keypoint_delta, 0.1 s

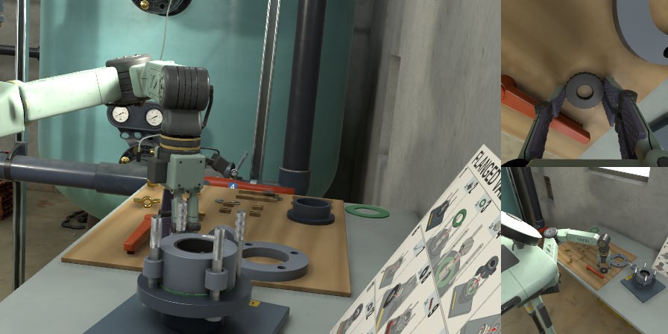R -94 348 1050, 0 100 -1, 50 0 -86, 54. Base. Camera 376, 2 20 98, 100 -8 0

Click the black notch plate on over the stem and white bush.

R500494500506500493498500506 B500500500
